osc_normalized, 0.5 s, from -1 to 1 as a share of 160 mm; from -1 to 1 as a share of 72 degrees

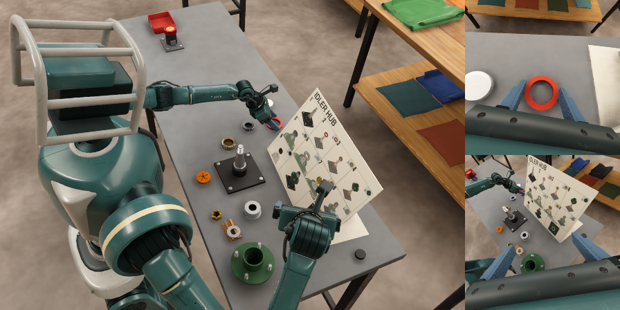R 391 -292 335, 48 53 -70, 74 -67 0, 110. L 693 232 16, 55 -24 -80, -39 -92 0, 62. Base. Camera -2 -623 1108, 33 55 -77, 87 -49 1

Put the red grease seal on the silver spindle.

[0.000, 0.000, 0.000, 0.000, 0.000, 0.000, -1.00, -0.101, -0.058, 0.249, 0.000, -0.001, -0.014, 0.05, 0.000, 0.000, 0.000]
